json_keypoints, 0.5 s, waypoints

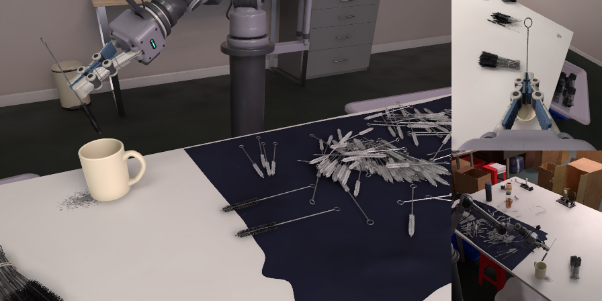R 450 -477 979, 32 -82 -47, -86 -46 23, 0. Camera 1014 -448 1150, -82 29 -50, 35 94 -3
{"arm": {"points": [411.6, -378.4, 1035.6, 458.8, -472.4, 976.9, 441.2, -481.9, 981.5]}}

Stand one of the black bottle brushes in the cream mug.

{"arm": {"points": [410.7, -381.8, 1021.6, 457.5, -478.0, 966.3, 440.1, -487.0, 970.9]}}
